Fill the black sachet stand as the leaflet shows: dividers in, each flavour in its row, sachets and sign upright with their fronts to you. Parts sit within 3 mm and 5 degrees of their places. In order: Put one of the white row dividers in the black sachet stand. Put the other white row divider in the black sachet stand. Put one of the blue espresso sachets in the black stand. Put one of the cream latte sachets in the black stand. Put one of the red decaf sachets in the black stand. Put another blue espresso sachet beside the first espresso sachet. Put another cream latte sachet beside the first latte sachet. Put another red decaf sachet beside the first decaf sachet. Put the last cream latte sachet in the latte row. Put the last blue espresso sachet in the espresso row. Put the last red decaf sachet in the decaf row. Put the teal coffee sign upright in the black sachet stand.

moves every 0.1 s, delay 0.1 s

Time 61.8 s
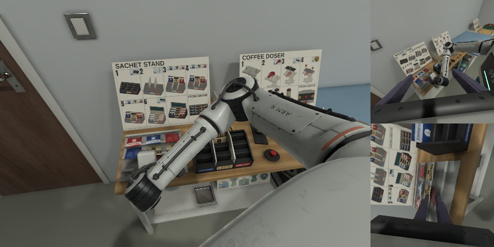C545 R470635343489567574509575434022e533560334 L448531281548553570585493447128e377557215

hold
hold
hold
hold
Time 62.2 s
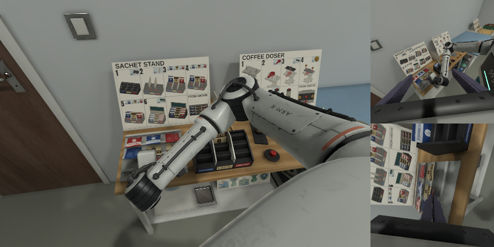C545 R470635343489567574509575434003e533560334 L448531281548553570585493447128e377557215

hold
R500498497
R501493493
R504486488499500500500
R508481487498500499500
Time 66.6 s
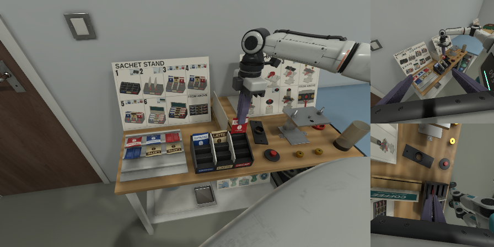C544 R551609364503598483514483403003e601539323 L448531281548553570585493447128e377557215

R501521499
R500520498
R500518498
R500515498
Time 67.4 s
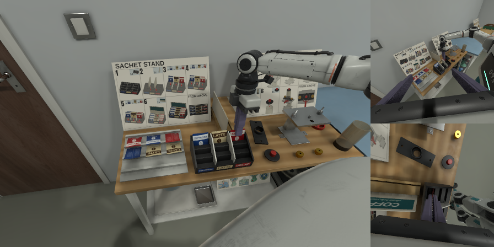C545 R551623363503598482514482403003e601542323 L448531281548553570585493447128e377557215

hold
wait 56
R500500500500500500511
hold
hold
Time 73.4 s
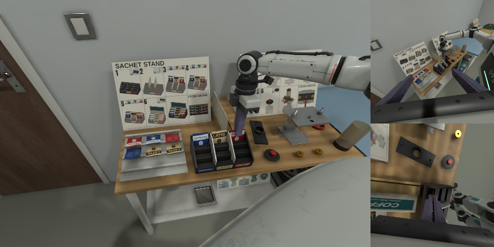C545 R551623363503598483514482403003e601542323 L448531281548553570585493447128e377557215

hold
hold
hold
hold
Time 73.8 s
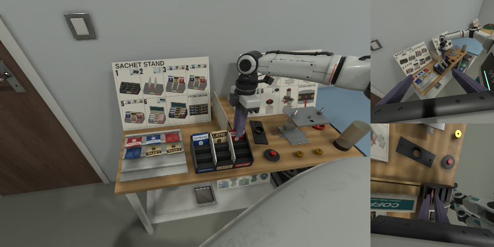C545 R551623363503598483514482403014e601542323 L448531281548553570585493447128e377557215

R499494501501500500500
R497486502501500500508
R490478501503500500500
R481472499505500501500
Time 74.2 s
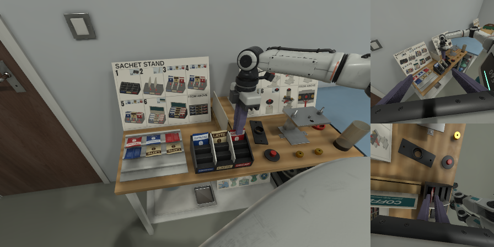C545 R550619364503599484514484402014e601542323 L448531281548553570585493447128e377557215

R470471496508500501500
R461474493511500502500e493491505 Le500499500
R456477491512500502500
R454479490513500502500
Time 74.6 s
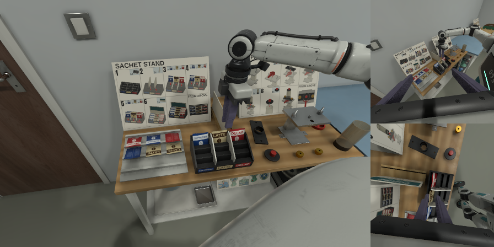C545 R535607362501600499515499401022e600539324 L448531281548553570585493447128e377556215

R453484490513500502500
R453490491513500503500
R453498491513500503500
R453505490512500503500e465497516
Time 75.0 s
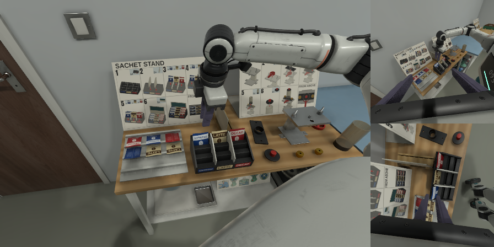C545 R514601358498598520514520403022e591536330 L448531281548553570585493447128e376556215

R453512489512500503500
R453518490513500502500
R453521490513500502500
R453521490514500503500
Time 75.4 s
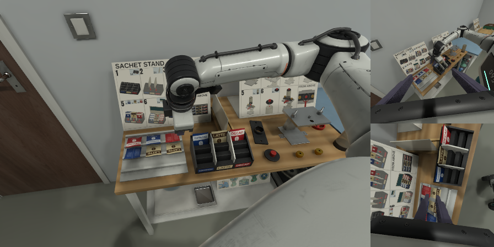C544 R493607353496592539513539409022e573537337 L448531281548553570585493447128e376556215

R454521490514500503500e446512505
R453521490513499503500
R453520490513499503500
R454520490513500503500
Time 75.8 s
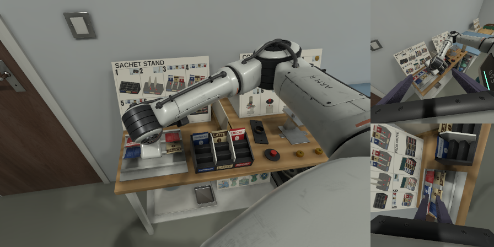C545 R471616349492582557512557419022e547543339 L448531281548553570585493447128e376556215

R457521491513500502500
R461521492512500502500
R470522496509500502500e465517482
R481523500505499501500
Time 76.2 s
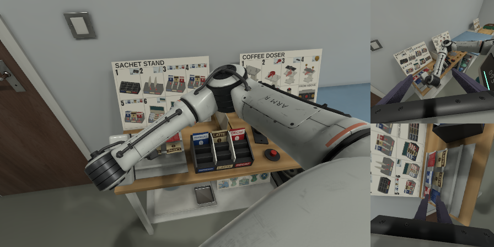C545 R453625345490570571509572431022e523553333 L448531281548553570585493447128e377556215

R491519502502499500500
R498514503501500500500
R500507503
hold
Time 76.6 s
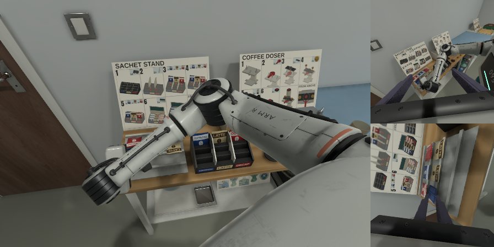C545 R449633346490567574509575434022e517558328 L448531281548553570585493447128e377557215

hold
hold
R500503500
R500507501
R500511502
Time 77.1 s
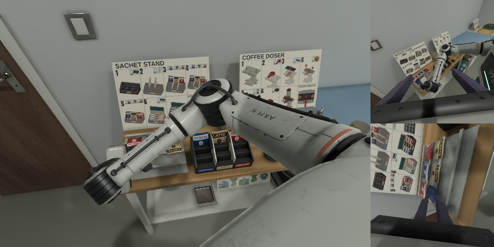C545 R449634346490567574510574434022e517559328 L448531281548553570585493447128e376557215

R500513503
R499511505
R498506508
R498499509
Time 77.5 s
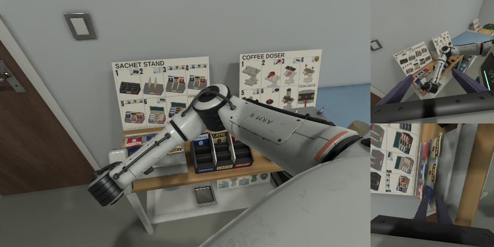C545 R449639347490567574510574434022e517562327 L448531281548553570585493447128e377557215

R499494509
R499491510
R499491509
R499494508
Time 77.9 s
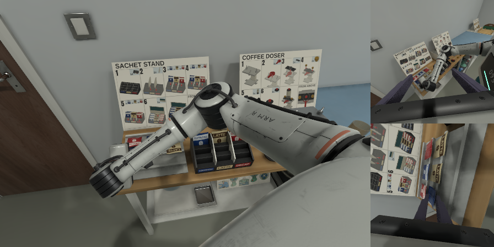C545 R448637351490567574510574434022e518560328 L448531281548553570585493447128e376557215

R499496507
R499498505
hold
hold
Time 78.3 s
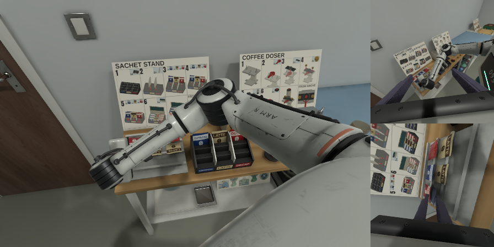C545 R448635355490567574510574434022e519559329 L448531281548553570585493447128e376557215

R500500499500499500484
hold
hold
hold
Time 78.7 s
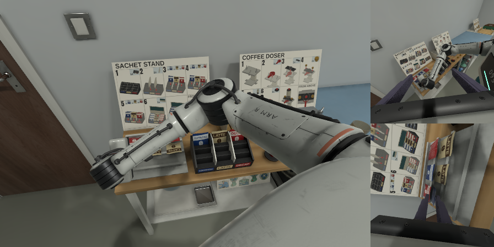C545 R448635354489567574510574434012e519559329 L448531281548553570585493447128e376557215

R500500500500501500497
hold
R500500500500500500505
hold
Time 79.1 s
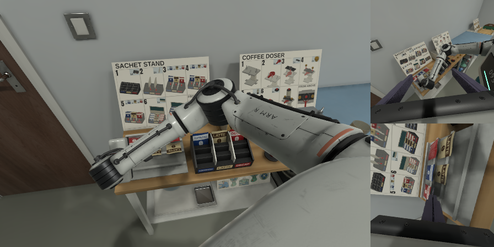C545 R448635354490567574510574434001e519559329 L448531281548553570585493447128e377557215

hold
hold
hold
hold
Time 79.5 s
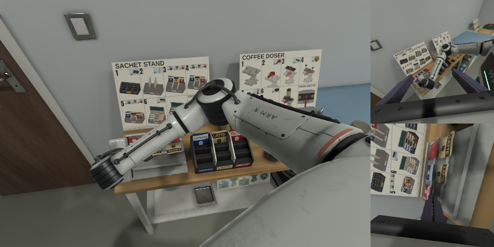C545 R448635354489567574510574434003e519559329 L448531281548553570585493447128e377557215

R501497496e499495501
R502493492
R505487487498500500500
R512481486495500500500
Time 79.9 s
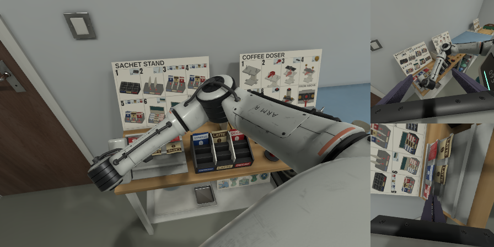C545 R449633352489567573510574434003e519557330 L448531281548553570585493447128e377556215

R525478491490500498500
R537477498485500497500
R543476502481500497500
R546476503479501496500e556475514
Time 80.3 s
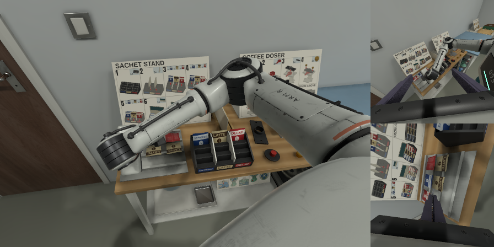C545 R461623348491579560512561421003e531550336 L448531281548553570585493447128e377556215

R547475503479501496500
R547475503479500496500
R547476503478500496500
R548477503478500496500
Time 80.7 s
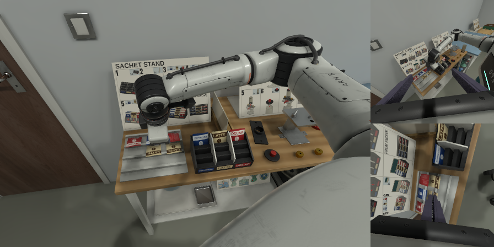C544 R482612350495595532514532406003e556541340 L448531281548553570585493447128e377557215

R549480502478500496500
R549484501478500496500
R546492502479501496500
R541500502482501497500
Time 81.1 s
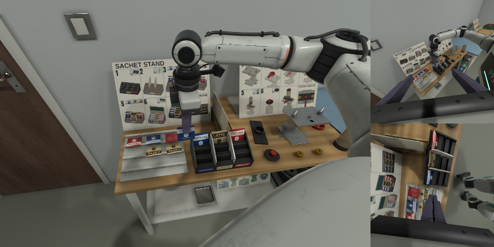C544 R503604350500600499515500401003e575538336 L448531281548553570585493447128e376557215

R532509502488500498500
R522515502493500498500
R512515502e505502499
R505511502
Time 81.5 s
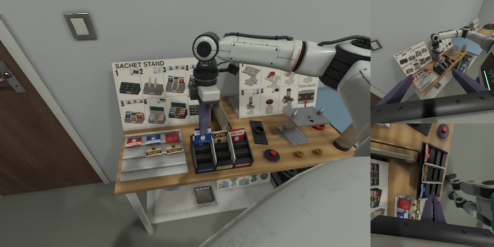C544 R516608351503598482514482403003e583540333 L448531281548553570585493447128e376557215

R502505501
hold
hold
hold
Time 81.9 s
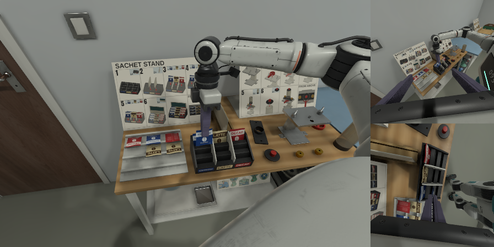C545 R517610351503598483514483403003e584540333 L448531281548553570585493447128e376556215

hold
hold
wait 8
R500502500500500501500
R500505500500500502500
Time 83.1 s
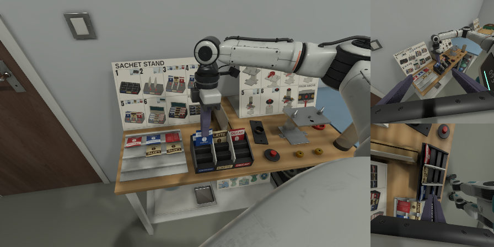C545 R517610351503598483514483403003e584540333 L448531281548553570585493447128e376556215

R500510500500500502500
R500515500
R500519500500500501500
R500520500
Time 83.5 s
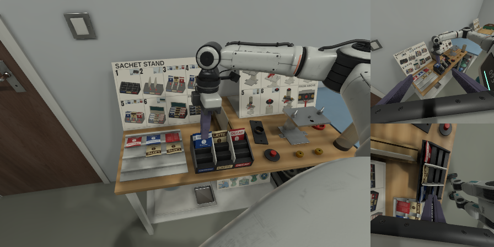C544 R517614351501599483515483403003e585542333 L448531281548553570585493447128e376556215

R501518499
R500515499
R500514498
R500513498
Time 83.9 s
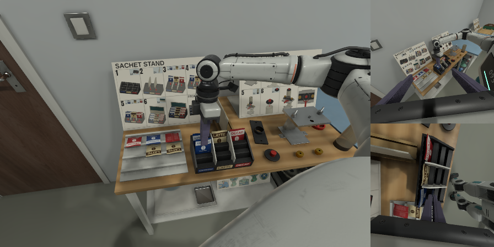C545 R517622351500599483515483403003e585545332 L448531281548553570585493447128e376556215

R500510498
R500506499
hold
hold
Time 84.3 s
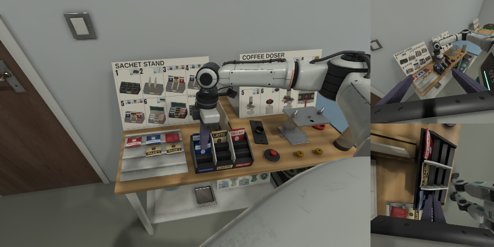C545 R517627350500599483515483403003e585547332 L448531281548553570585493447128e376556215

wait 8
R500500500500500500511
hold
hold
hold
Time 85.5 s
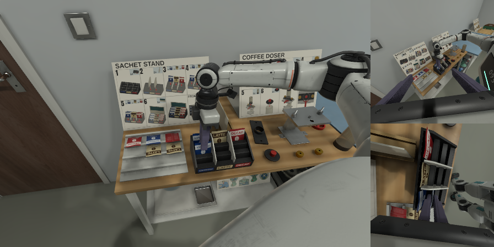C545 R517627350500599483515483403014e585547332 L448531281548553570585493447128e376556215

hold
hold
R500498500
R500490502
R498482503501500500500
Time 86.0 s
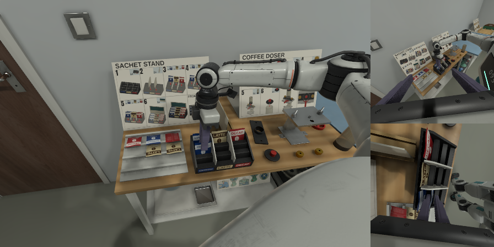C545 R517626350500599483515483403014e585546332 L448531281548553570585493447128e376556215

R492476503505500501500e500487501
R483476502510500501508e497487502
R471484500517501502500
R461494498524501503500
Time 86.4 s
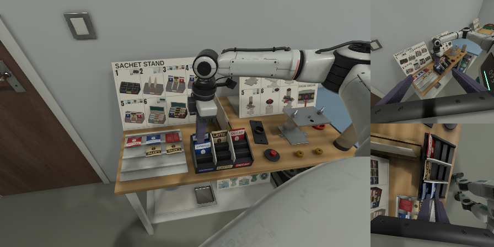C544 R511616351499600495514495401014e584542333 L448531281548553570585493447128e376556215

R455503496528500503500
R451509494530500504500
R450514494530500504500
R452516494529500504500
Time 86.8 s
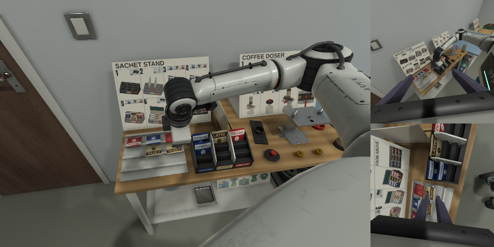C544 R491618349494592538513538408022e571543337 L448531281548553570585493447128e376556215

R456518495527500504500
R462520496523500504500e441524493
R473521499517500503500
R484521502510500502500
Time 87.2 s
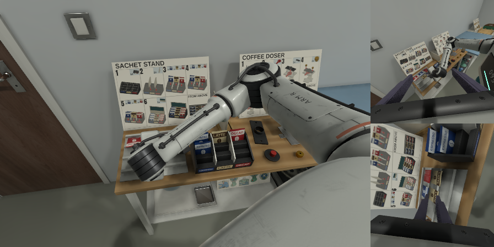C545 R472627347490572569511570429022e543554338 L448531281548553570585493447128e377556215

R493517503504500501500
R498511503
hold
hold
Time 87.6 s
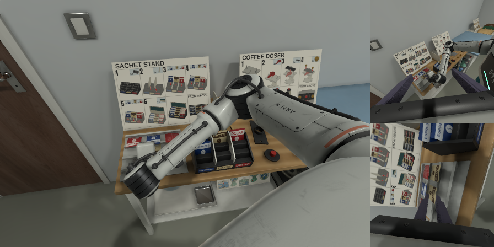C545 R469633348490567574510574434022e536560335 L448531281548553570585493447128e376556215

R500501500
R500503501
R500506501
R500511502
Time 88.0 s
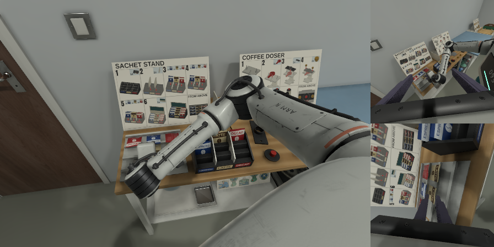C545 R469634349489567573510574434022e536560335 L448531281548553570585493447128e377557215

R500515503
R500511506
R499505509
R498500509
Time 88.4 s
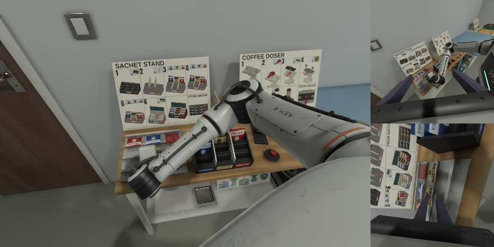C545 R469639351490567573510574434022e536563334 L448531281548553570585493447128e377557215

R498495509
R499491509
R499490509
R499493508501500500500
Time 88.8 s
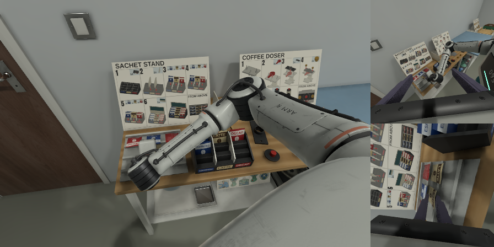C545 R469637355489567573510574434022e537561335 L448531281548553570585493447128e377557215

R499496507e500494502
R499499504
hold
R500500500
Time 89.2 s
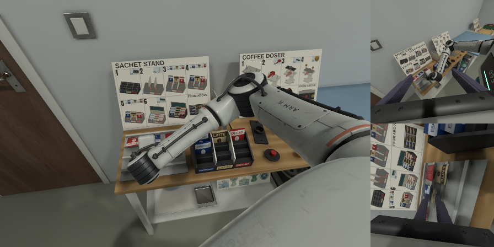C545 R468635357490567574510575434022e537559336 L448531281548553570585493447128e377556215

R500499500500500500484
hold
hold
hold
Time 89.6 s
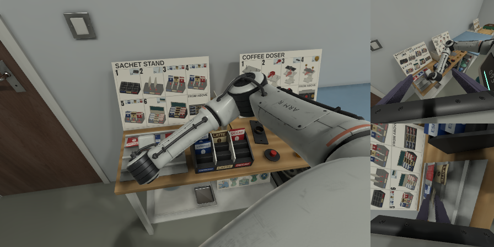C545 R468635357490567574510575434006e537558336 L448531281548553570585493447128e376556215

hold
hold
hold
R501497497
R502493492500500501500
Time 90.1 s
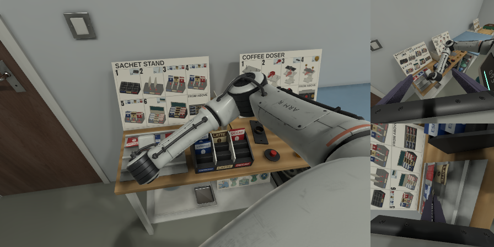C545 R468635357490567574510575434003e537558336 L448531281548553570585493447128e376556215

R504486488498502503500
R508480486496506506500
R517476490491516513500
R525474496486525521500e537493506
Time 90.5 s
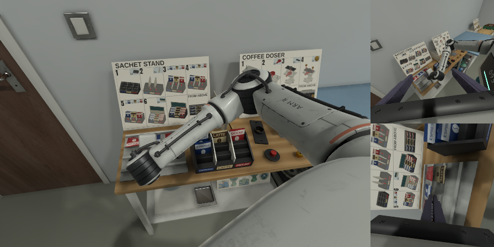C545 R470629352489568572503573432003e540557337 L448531281548553570585493447128e377556215

R530473501483531525500e544492504
R531472502482535525500
R531471502482537523500
R531471502482538521500
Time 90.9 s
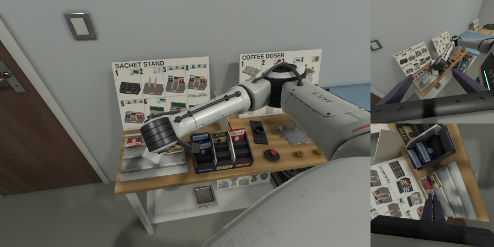C545 R482617351491581558448546428003e558554338 L448531281548553570585493447128e376557215

R530474502482540519500e534490496
R531477502483541516500
R531481502484542514500
R531487502484542512500
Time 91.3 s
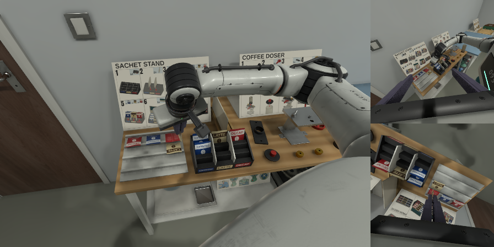C545 R496604352495592539406508468003e574551336 L448531281548553570585493447128e376557215

R531493502484543509500
R530497502484544507500
R530500502485544505500e519496492
R531502501485545502500e519495492
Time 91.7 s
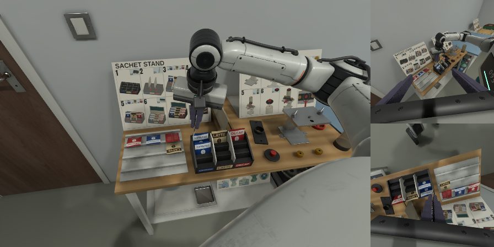C545 R510600353498599517406492534003e584550332 L448531281548553570585493447128e376556215

R531503501486545499500
R530503501487543497500
R528505501488539496500
R525509502490532495500
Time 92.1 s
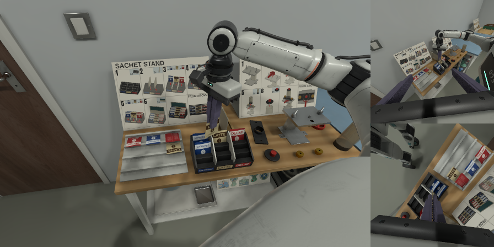C545 R524601353502600495450506586003e591549329 L448531281548553570585493447128e377556215

R520514502494522496500
R515517501497512497500
R509515501499505499500
R505511501
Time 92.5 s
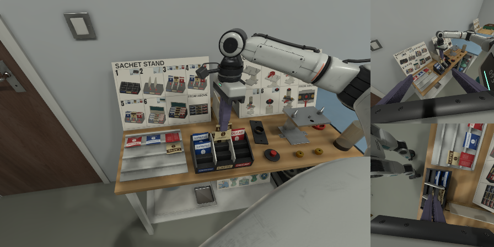C545 R533607353503598483484518597003e595550326 L448531281548553570585493447128e376556215

hold
R500501500
hold
hold
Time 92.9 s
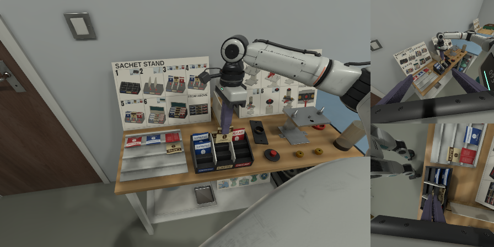C545 R534610354503598483485518597003e596550326 L448531281548553570585493447128e377556215

R499502500
R498505500500500499500
R498510500
R499515501500500499500
R499518500
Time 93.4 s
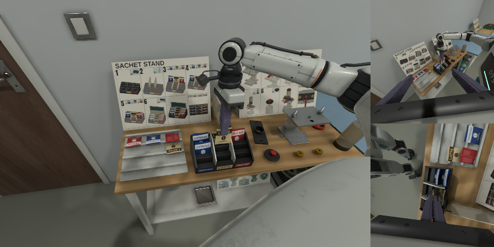C545 R534612354504598483485518597003e595551326 L448531281548553570585493447128e377556215

R500520499
R500518499
R500516498
R500514498
